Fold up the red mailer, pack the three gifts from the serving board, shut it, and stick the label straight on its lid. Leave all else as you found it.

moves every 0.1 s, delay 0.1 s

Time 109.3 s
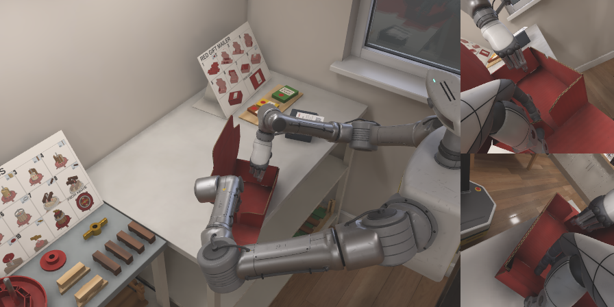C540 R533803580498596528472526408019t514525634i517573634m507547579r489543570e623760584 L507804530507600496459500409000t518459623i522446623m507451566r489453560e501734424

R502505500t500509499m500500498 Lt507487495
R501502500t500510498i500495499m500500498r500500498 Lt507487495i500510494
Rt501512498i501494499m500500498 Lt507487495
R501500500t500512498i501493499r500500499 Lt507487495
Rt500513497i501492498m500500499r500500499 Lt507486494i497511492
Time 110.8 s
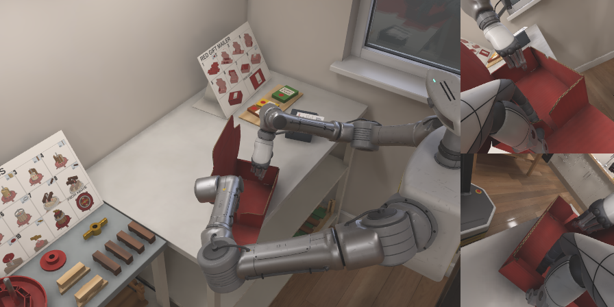C540 R534803582495598520473518405008t516534633i517568635m507548573r489545565e625760585 L507804530508600496459500409000t518459623i520446622m507451566r489453560e501734424

R501498501496500501500t500523492i504476491m500500499r500500499 Lt507487495
R502498501496500501500t500525491i504476491 Lt507487494i501510494
R502497502497501501500t501527490 Lt507487495
Rt501528489i504477490 Lt507487495
R501499500t501530488i504477490m500499498r500500499 Lt507487495
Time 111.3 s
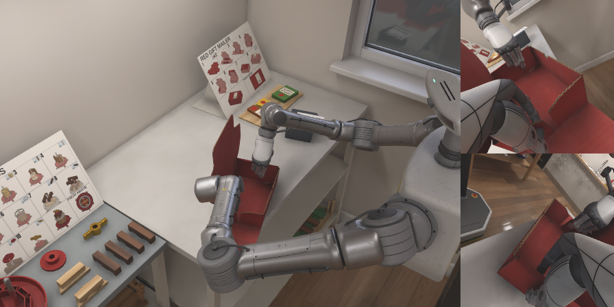C540 R534803583494599515472513405007t516533634i517564634m507549573r489545564e625760585 L507804530507600496459500409000t518459623i521446622m507451567r489453560e501734424

Rt501531487i504477489 Lt507487495
Rt502532487i505476489 Lt507487495
Rt502532486i502476488r500501499 Lt507487495
Rt502534485i497477489m500499498 Lt507487495
Rt502536484 Lt507487495
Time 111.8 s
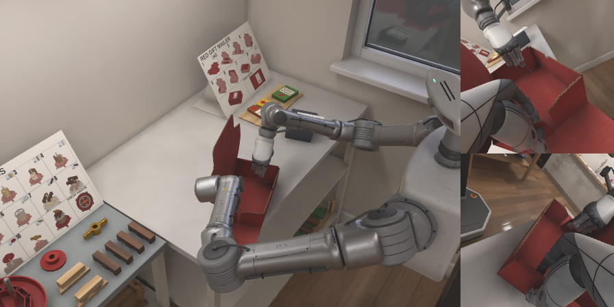C540 R534803583494599515472512405005t516533634i518560633m507549571r489546562e625760585 L507804530507600496459500409000t518459623i521446622m507450567r489453560e501734425

Rt503537483i504477489 Lt507487495
Rt503537482 Lt507487495
Rt503538482i503476488r500500499 Lt507487495
Rt503539481i503476487m500499498 Lt507487495
Rt504540480i504476487 Lt507487495
